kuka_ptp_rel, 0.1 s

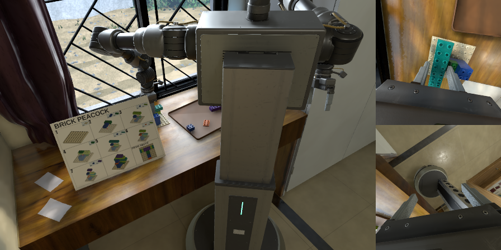R joints 103 -21 136 140 46 -1 -128, 251 -313 217, -35 1 -94, -87 -37 33, 110. L joints 73 69 -117 102 -49 -14 -113, 360 497 66, 0 0 -100, -79 -61 0, 43. Torso joints 842. Base. Camera -810 65 924, 77 15 -63, 15 -99 -5

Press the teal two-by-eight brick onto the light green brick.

R: PTP_REL {A1 0.03, A2 -0.08, A3 0.02, A4 0.02, A5 0.00, A6 0.01, A7 0.06}
L: PTP_REL {A1 1.27, A2 0.90, A3 0.48, A4 1.27, A5 -1.73, A6 0.13, A7 0.46}
